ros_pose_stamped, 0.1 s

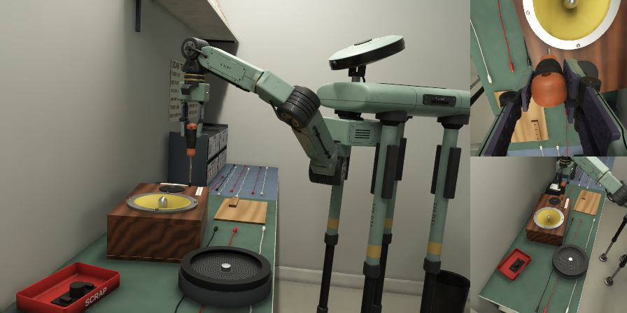R 705 3 343, 0 0 -100, 89 -46 0, 31. Base. Camera 882 1230 462, -25 -96 -15, -97 24 7
pose: {position: {x: 0.7048, y: 0.0028, z: 0.3432}, orientation: {x: -0.855, y: -0.519, z: -0.001, w: 0.001}}
gripper: {position: 0.0313}
base: {forward: 0.0000, left: 0.0000, turn_left: 0.000}

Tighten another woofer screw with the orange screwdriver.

pose: {position: {x: 0.6988, y: 0.0058, z: 0.3432}, orientation: {x: -0.774, y: -0.633, z: 0.003, w: 0.003}}
gripper: {position: 0.0000}
